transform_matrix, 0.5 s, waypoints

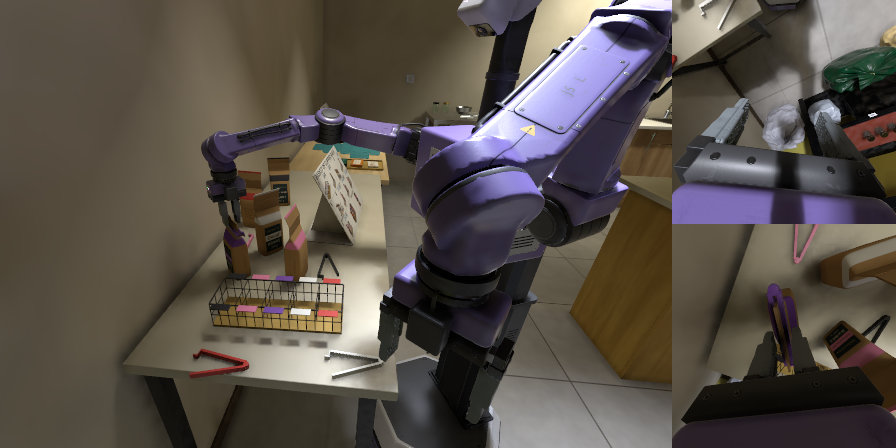R 657 -270 1013, 0 0 -100, -95 -32 0, 24. L 441 419 1137, 0 0 -100, -51 86 0, 94. Base. Camera 610 603 1440, -27 -84 -47, -96 29 2
right matrix: 0.323 -0.946 0.004 0.657 -0.946 -0.323 0.003 -0.270 -0.001 -0.005 -1.000 1.013; gripper: 0.024
left matrix: -0.857 -0.515 0.003 0.441 -0.515 0.857 -0.001 0.419 -0.002 -0.002 -1.000 1.137; gripper: 0.094
base: 0.000 0.000 0.000

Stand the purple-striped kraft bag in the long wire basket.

right matrix: 0.323 -0.946 0.004 0.656 -0.946 -0.323 0.002 -0.270 -0.001 -0.004 -1.000 1.013; gripper: 0.000
left matrix: -0.857 -0.515 0.003 0.440 -0.515 0.857 -0.001 0.419 -0.002 -0.002 -1.000 1.137
base: 0.000 0.000 0.001
